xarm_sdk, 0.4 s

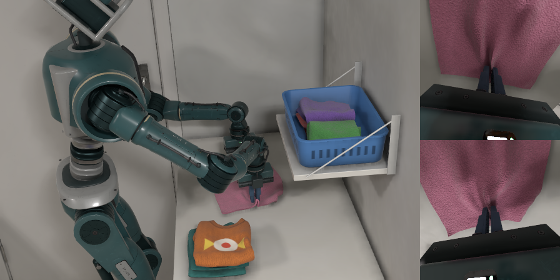R 461 -85 777, 2 13 -99, 100 -9 1, 6. L 482 103 776, -2 -12 -99, -100 10 0, 7. Base. Camera -25 -1564 1845, 20 85 -48, 96 -27 -8
right.set_servo_cartesian([461.0, -85.0, 776.7, 179.5, -7.6, 84.8])
right.set_gripper_position(48)
left.set_servo_cartesian([482.4, 102.8, 776.2, 179.7, -6.7, -95.5])
left.set_gripper_position(51)
base.move(0.0, 0.0, 0.0)

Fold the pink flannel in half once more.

right.set_servo_cartesian([458.3, -86.9, 803.9, 170.2, -6.5, 83.7])
right.set_gripper_position(35)
left.set_servo_cartesian([479.7, 102.7, 803.1, 189.0, -6.6, -98.9])
left.set_gripper_position(0)
base.move(-0.1, 0.0, 0.0)
